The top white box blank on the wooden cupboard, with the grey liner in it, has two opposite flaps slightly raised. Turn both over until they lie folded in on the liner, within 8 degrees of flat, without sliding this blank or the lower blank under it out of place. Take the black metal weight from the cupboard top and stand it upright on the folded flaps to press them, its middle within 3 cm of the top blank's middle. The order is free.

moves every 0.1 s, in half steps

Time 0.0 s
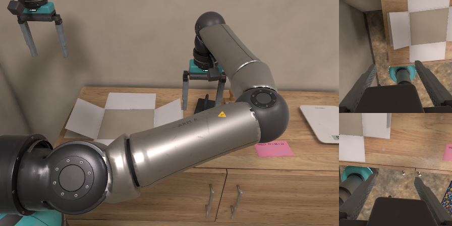C540 R524617398500600501600500499080e538568332 L415592425501600500600499499080e370545375

hold
R500504500 L500506500
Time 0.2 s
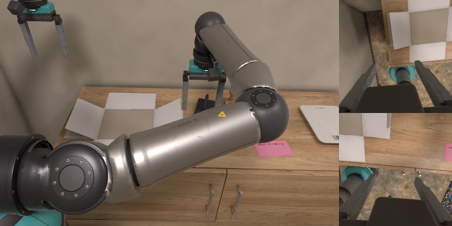C540 R524617398500600501600500499080e538568332 L415592425501600500600499499080e370545375

R500518500e500518500 L500518500e500518500
R500534500e500536500 L500534500e500536500
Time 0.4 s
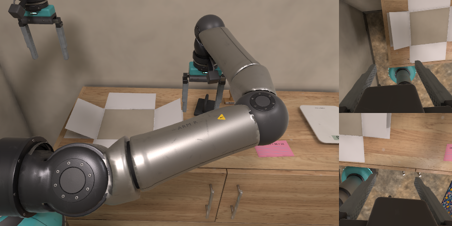C540 R524620398500600501600500499080e538570332 L414595425501600500600499499080e370546375

R500548500e500544500 L500546500e500544500
R500554500e502546499 L500552500e496546501
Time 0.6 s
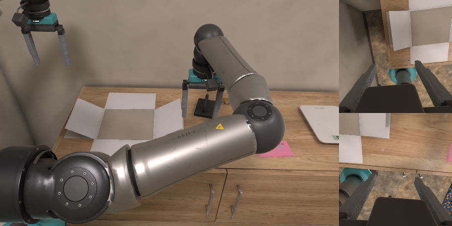C540 R524625398500600501600500499080e538575332 L415601425501600500600499499080e370551375

R500548500e502544499 L500548500e496544501
R500540500e500540500 L500542500e500540500
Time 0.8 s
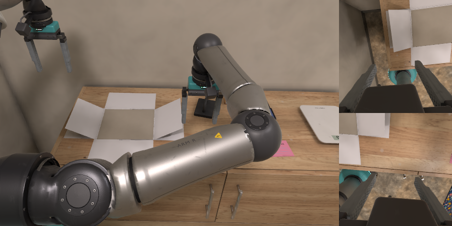C540 R524631398500600501600500499080e538580332 L415606425501600500600499499080e370556376

R500538500e500540500 L500538500e502540499
R500536500e500540500 L500534500e502540499
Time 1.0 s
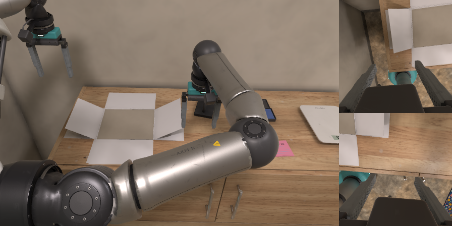C540 R524635398500600501600500499080e538584332 L415610425501600500600499499080e370561375

R500524500e498534501 L500524500e506534498
R500510500 L500510500
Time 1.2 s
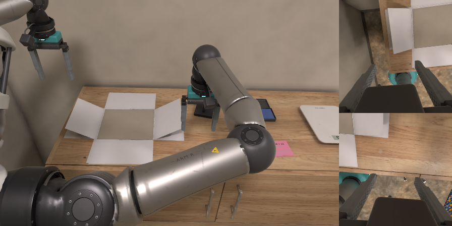C540 R524637398500600501600500499080e538588332 L415612425501600500600499499080e370564375

hold
hold
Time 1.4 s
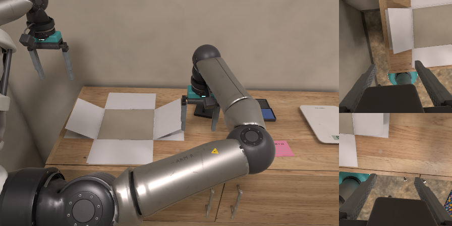C540 R524637398500600501600500499080e538588332 L415612425501600500600499499080e370565375

hold
hold
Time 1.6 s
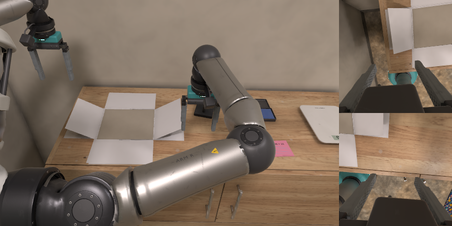C540 R524637398500600501600500499080e538588332 L415612425501600500600499499080e370565375

R497510530509502510460 L487534519506498486460
R495518563519504521460 L474566538514496470460
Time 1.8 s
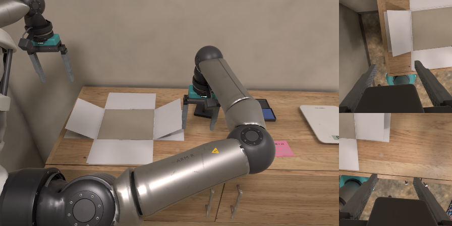C540 R524638402495600506600506498070e538589332 L413617428508600504600492500074e367566375

R493520576522504524460 L466578546516494465460
R494520575522504524460 L470574545516494465460
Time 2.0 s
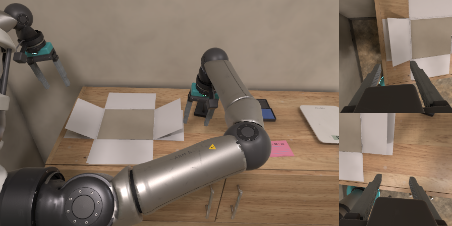C540 R523640410486598514599515498052e537589334 L410625433521597510598479501056e356572375

R496522575522504524460 L473574542516494465460e423554489
R493520578522504524460 L473576542515494468460
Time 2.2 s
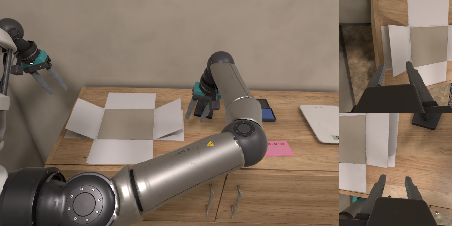C540 R523643419477595522597524498034e537590337 L406633437533593516594467502038e348578374

R493518576524504524461 L478580536514494470460
R495520571524504524500 L486584530511496475467
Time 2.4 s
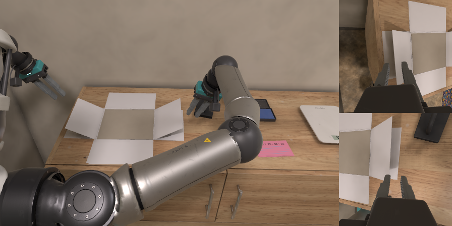C540 R522645427469590530594533499016e535591340 L404642441542588521590457502020e342585373

R495526564523504526500 L497594518508498485500
R495532556522504524500e492522521 L505600509e499544509
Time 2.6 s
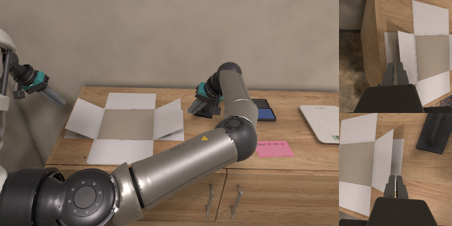C540 R522648433461584537591542501000e534594344 L404653443545586523588453502002e339592373

R494552546516504516500e490524522 L508592504
R494570533509502508500e488528527 L506574500
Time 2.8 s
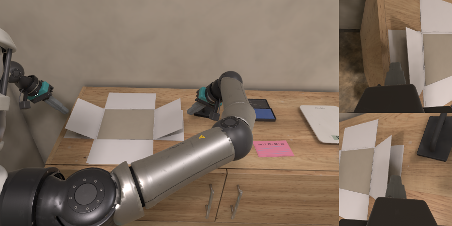C540 R521654438457580542589546502000e533596346 L405662443545586523588453502000e340596375

R495572518 L502544499
R498560507
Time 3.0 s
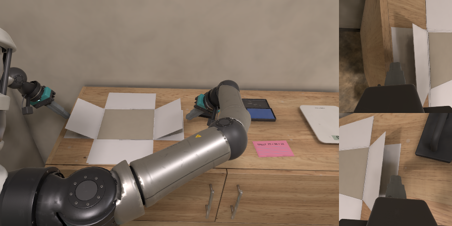C540 R521662440457580542588547502000e532600349 L405666443545586523588453502000e341598375

R500534500
hold
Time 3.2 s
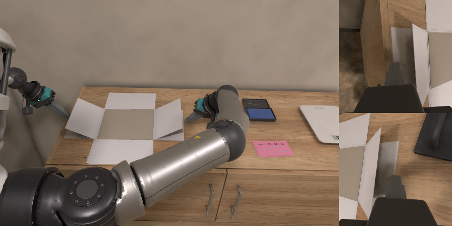C540 R521665440457579543588547502000e532602350 L405666443545586524588453502000e341598375

hold
R500500500
L504502501
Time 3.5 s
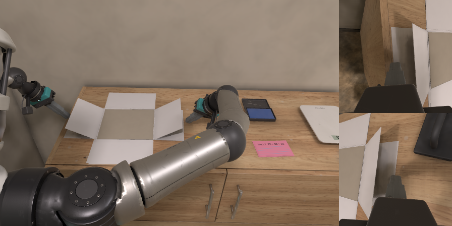C540 R521664440457579543588547502000e532602350 L405666443545586523588453502000e341598375

L522508503
L540510506
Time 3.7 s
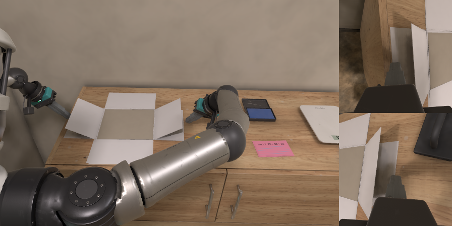C540 R520664440457579543588547502000e532602350 L407666443545586523588453502000e342599376

L538484507
L530452503
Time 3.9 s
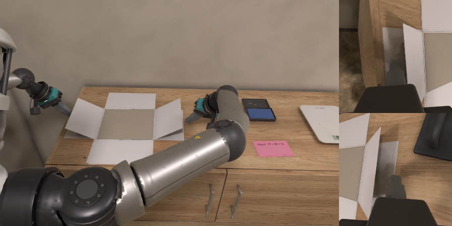C540 R521665440457580543588547502000e532602350 L412666444545586523588453502000e345598377

L538432501
L552432500
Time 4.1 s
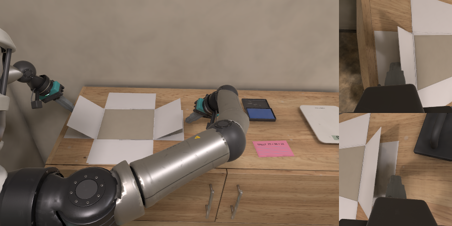C540 R520664440457580543588547502000e532602350 L415658444545586523588453502000e347595378

L568442504
R496502499 L578456502e559470519
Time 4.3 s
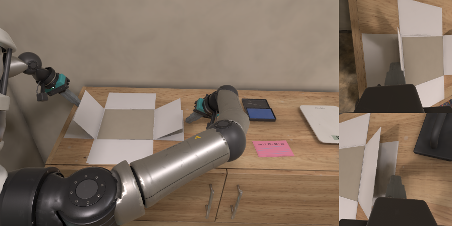C540 R521664440457580543588547502000e532602350 L423652444545586523588453502000e352592380

R479508500500502500500 L587474502
R464510499 L591492503
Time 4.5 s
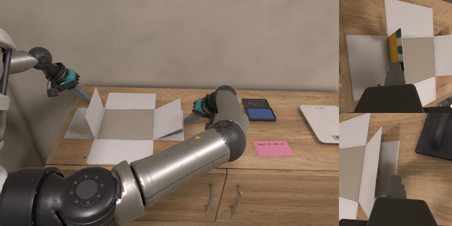C540 R519665440457580543588547502000e532602349 L432648445545586523588453502000e359589382

R464484499 L589514501
R469450501 L584532501
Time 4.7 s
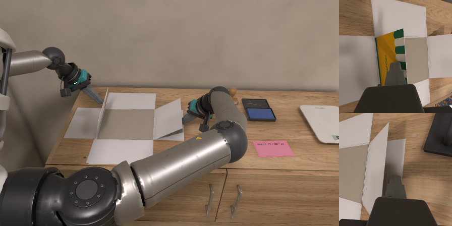C540 R514664440457580543588547501000e533601348 L442650445545586523588453502000e367590384

R460430500 L576550501
R446428500e501464491 L564564503e561534508
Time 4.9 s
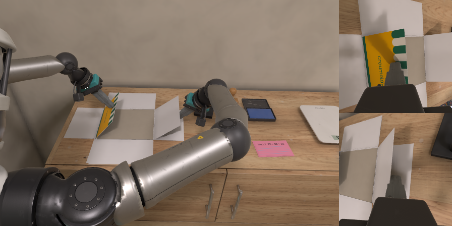C540 R510657440457579543588547501000e533598347 L451655445545586523588453502000e374594386

R430438499e497464497 L542572501e546536506
R418454499e494470502 L525558500
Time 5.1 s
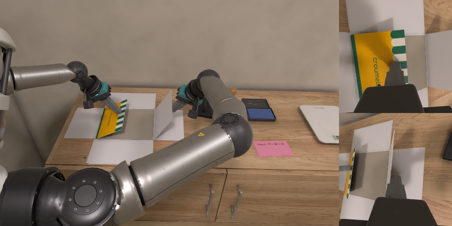C540 R503650440458579543588547501000e533593347 L456663445545586523588453502000e380598386

R411476499 L504500501
R407494498 L489438499
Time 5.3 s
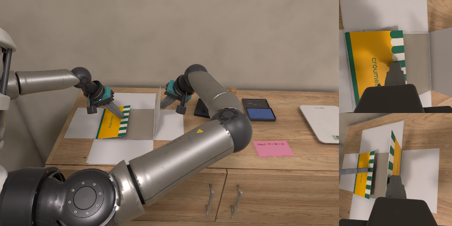C540 R493647440458580543589547501000e532591348 L457664445545586523588453502000e381598386

R407514498 L463416495
R411532499 L440426490
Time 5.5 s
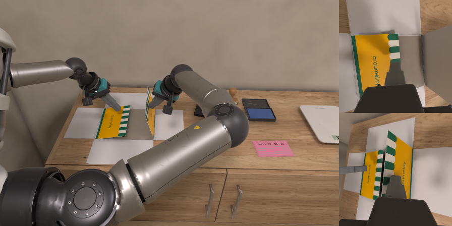C540 R483648439458580543588547501000e530590350 L453655444545586524588453502000e376593386

R422552498e479498532 L425440488e426460486
R434566498e479508532 L418448486500500500540e424462480
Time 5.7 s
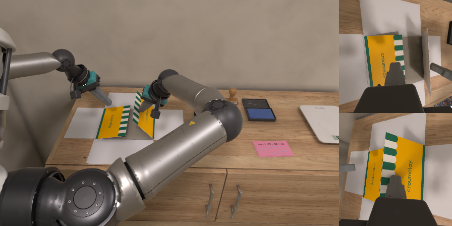C540 R474653439458580543589547501000e528590354 L445648443545586524588453502000e368589384

R455570497 L416452487498500501540e428470477
R472568498 L418452486498502501540e431478474
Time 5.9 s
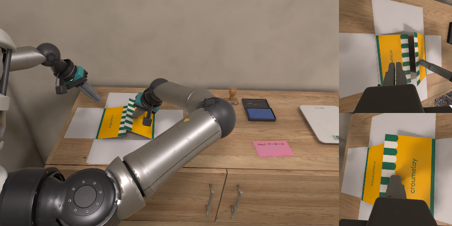C540 R469661439457580543588547501000e526592357 L436643442545586524588453502006e360585381

R487542498 L418452486500502500540e435480472
R496514499 L422456487498500501540
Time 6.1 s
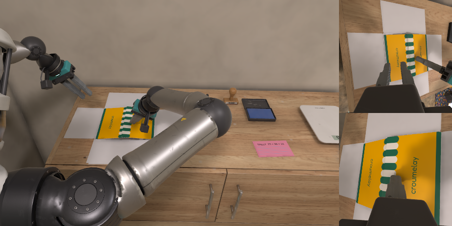C540 R467667439457580543588547501000e524593359 L427637440545586523588453501024e352583378

L451470492500500500540
L487492498500500500540
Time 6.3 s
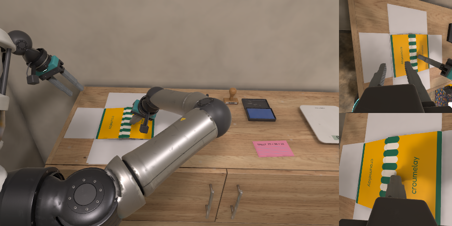C540 R467666439457580543588547501000e524593359 L421634439546586524588453501042e348582376

L500502500498500501537
hold
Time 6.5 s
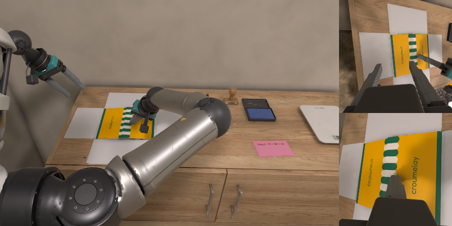C540 R467666439457580543588547501000e524593359 L421634439545586523588453502060e348582376

L500500500
hold
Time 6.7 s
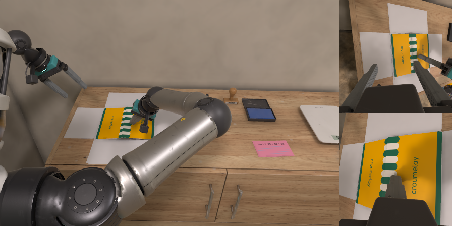C540 R467666439457580543588547501000e524593359 L421634439545586523588453502078e348582376

R502492499500502500500
R505458503505506494500e508486487
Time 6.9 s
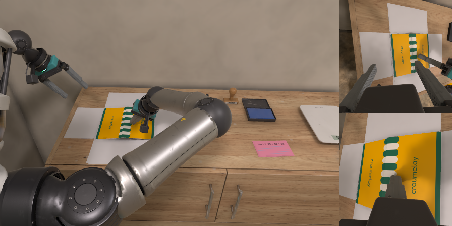C540 R467666439457580543588547501000e524593359 L421634439545586523588453502079e348582376

R513424507509510489540e510470480
R537418511510514486500e513468475
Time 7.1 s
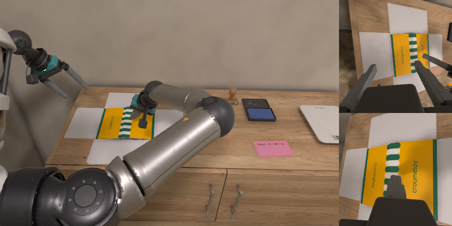C540 R468658440462580547590543499000e526590357 L421634439545586523588453502079e348582376

R564432516510516484500e519484469
R584460520510514484500
